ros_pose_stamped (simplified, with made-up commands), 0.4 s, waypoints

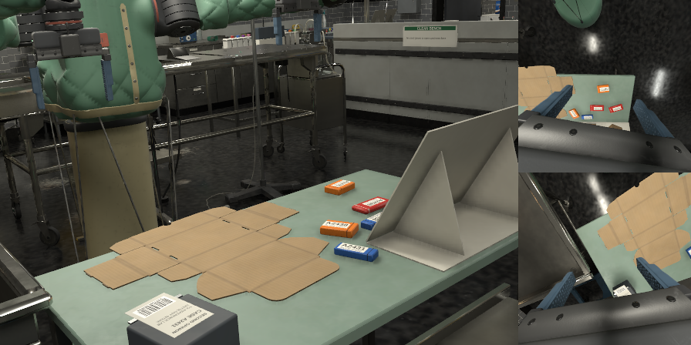R 860 -218 362, 0 0 -100, 0 100 0, 110. L 545 431 405, 0 0 -100, 0 100 0, 110. Base. Camera 1937 -359 504, -87 40 -28, 44 90 -6
right_pose: {position: {x: 0.8599, y: -0.2183, z: 0.3616}, orientation: {x: 0.000, y: -1.000, z: 0.001, w: 0.001}}
right_gripper: {position: 0.1100}
left_pose: {position: {x: 0.5446, y: 0.4314, z: 0.4053}, orientation: {x: 0.000, y: -1.000, z: 0.001, w: 0.001}}
left_gripper: {position: 0.1100}
base: {forward: 0.0000, left: 0.0000, turn_left: 0.000}

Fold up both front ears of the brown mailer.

right_pose: {position: {x: 0.8595, y: -0.2193, z: 0.3617}, orientation: {x: 0.000, y: -1.000, z: 0.000, w: 0.000}}
left_pose: {position: {x: 0.5442, y: 0.4307, z: 0.4058}, orientation: {x: 0.000, y: -1.000, z: 0.000, w: 0.001}}
base: {forward: 0.0112, left: 0.0228, turn_left: -0.024}
